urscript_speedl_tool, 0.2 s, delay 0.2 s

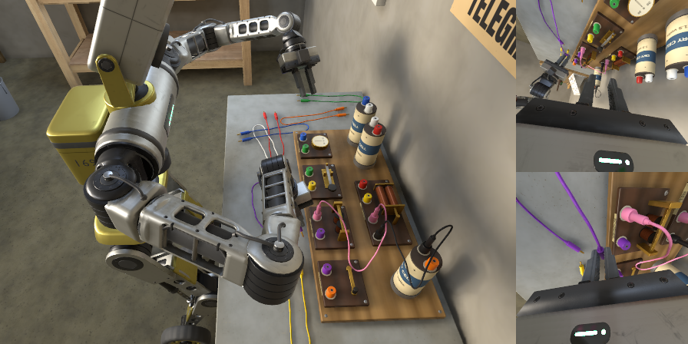R 95 760 481, 31 95 -8, 93 -28 26, 10. L 141 586 835, 28 67 -69, 93 0 37, 24. Base. Camera 845, -1 75 66, 100 2 0

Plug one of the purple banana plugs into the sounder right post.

speedl(in_tool([-0.012, 0.061, -0.030, -0.16, 0.63, 0.90]), a=5) # right
rq_move(255) # right
speedl(in_tool([0.000, 0.000, 0.000, 0.00, 0.00, 0.00]), a=5) # left
rq_move(200) # left
set_base([0.000, 0.000, 0.00])
